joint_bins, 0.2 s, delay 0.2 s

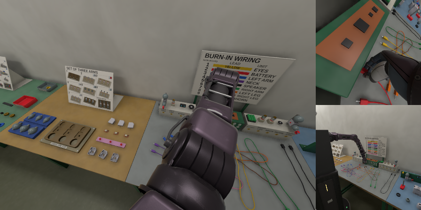R joints 17 91 -106 66 -39 25 -62, 46 -632 50, 37 1 -93, -92 -13 -37, 4, tips 11 32 104, 20 49 105, 5 48 105, -8 34 51, -18 33 46. Torso joints 749. Base. Head -60 46. Camera 89 -72 711, 35 -60 -72, -87 -50 0

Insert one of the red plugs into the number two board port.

128 127 128 124 130 131 125 0 128 128 128 128 128 128 128 128 128 128 128 128 128 128 128 128 128 128 128 128 128
